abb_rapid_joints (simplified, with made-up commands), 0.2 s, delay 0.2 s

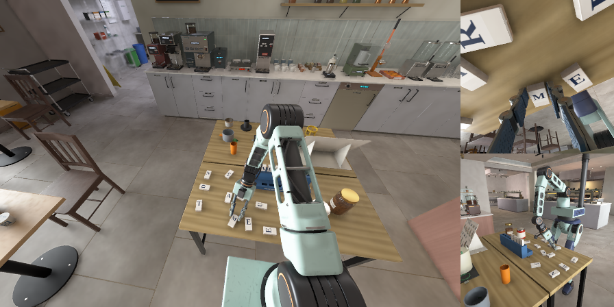R joints -10 63 4 102 20 44 16, 343 158 25, -49 20 -85, -38 -93 0, 38. Torso joints 379. Base. Camera 0 145 822, 70 9 -71, 13 -99 0
MoveAbsJ [-9.7,62.8,3.9,101.9,20.1,43.8,16.3], v10, fine, tool0;
g_MoveTo 38.0;
Set_torso [379.0];
Set_base [0.0,0.0,0.0];

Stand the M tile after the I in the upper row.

MoveAbsJ [-9.7,62.9,3.9,101.9,20.1,43.9,16.3], v10, fine, tool0;
g_MoveTo 24.0;
Set_base [0.0,-0.2,0.0];
